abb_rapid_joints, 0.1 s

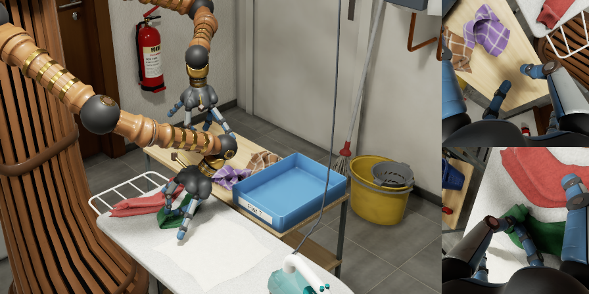R joints 7 64 -106 57 85 -102 11, 578 -79 916, -48 -42 -77, 53 57 -63, 0, tips 0 -11 180, 116 0 177, 0 8 178, -127 0 172. L joints 66 68 -110 126 60 -89 146, 496 242 1038, 0 0 -100, -15 -99 0, 34, tips 0 27 179, 146 0 157, 0 -27 179, -146 0 158. Torso joints 559. Base. Camera 1538 -1377 2124, -44 74 -52, 87 50 -2
T_ROB_R: MoveAbsJ [7.0,63.9,-105.7,57.4,84.8,-101.6,10.5], vmax, fine, tool0;
T_ROB_R: g_MoveTo 0.1;
T_ROB_R: Set_thumb [0.0,-11.2,180.0];
T_ROB_R: Set_index [116.0,0.0,177.1];
T_ROB_R: Set_middle [0.5,8.4,177.7];
T_ROB_R: Set_ring [-127.4,0.0,172.1];
T_ROB_L: MoveAbsJ [65.8,67.6,-109.7,126.4,60.2,-88.7,146.1], vmax, fine, tool0;
T_ROB_L: g_MoveTo 33.9;
T_ROB_L: Set_thumb [0.0,26.7,178.7];
T_ROB_L: Set_index [146.0,0.0,157.5];
T_ROB_L: Set_middle [-0.3,-26.8,179.3];
T_ROB_L: Set_ring [-145.7,0.0,157.7];
Set_torso [559.4];
Set_base [0.0,0.0,0.0];

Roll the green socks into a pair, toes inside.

T_ROB_R: MoveAbsJ [9.3,64.8,-107.2,61.6,84.4,-98.8,12.0], vmax, fine, tool0;
T_ROB_R: g_MoveTo 0.0;
T_ROB_R: Set_thumb [0.0,-11.3,175.0];
T_ROB_R: Set_index [136.0,0.0,165.1];
T_ROB_R: Set_middle [0.5,8.4,173.7];
T_ROB_R: Set_ring [-140.4,0.0,162.0];
T_ROB_L: MoveAbsJ [65.8,67.6,-109.7,126.5,60.2,-88.8,146.1], vmax, fine, tool0;
T_ROB_L: g_MoveTo 34.2;
T_ROB_L: Set_index [146.4,0.0,157.4];
T_ROB_L: Set_middle [-0.3,-26.7,179.3];
T_ROB_L: Set_ring [-146.0,0.0,157.4];
Set_base [0.2,-0.1,0.0];
